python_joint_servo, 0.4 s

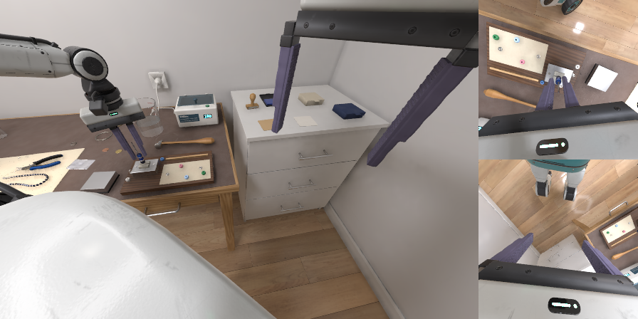R joints 134 2 -96 75 -46 97 -106, 369 51 309, 0 0 -100, 0 100 0, 128. L joints 29 121 -42 110 113 -74 67, 281 540 101, 0 0 -100, -93 38 0, 21. Torso joints 227. Camera 138 46 450, 60 40 -69, 55 -83 0
right.servo_j([2.345, 0.029, -1.677, 1.314, -0.802, 1.693, -1.848])
right.gripper.move(0.128)
left.servo_j([0.513, 2.103, -0.729, 1.921, 1.968, -1.288, 1.162])
left.gripper.move(0.021)
torso.move(0.227)

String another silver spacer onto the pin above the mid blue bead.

left.servo_j([0.524, 2.140, -0.626, 1.881, 2.032, -1.406, 1.142])
